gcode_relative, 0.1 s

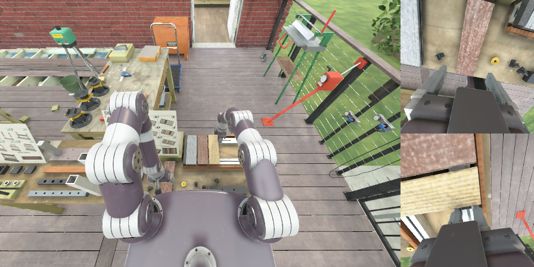R 566 -138 53, 0 0 -100, 100 1 0, 28. L 251 199 119, 1 0 -100, 2 -100 0, 94. Base. Head 0 55. Camera 16 0 908, 57 0 -82, 0 -100 0

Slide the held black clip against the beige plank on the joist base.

T1 G91 G1 X0.0 Y-1.2 Z3.0
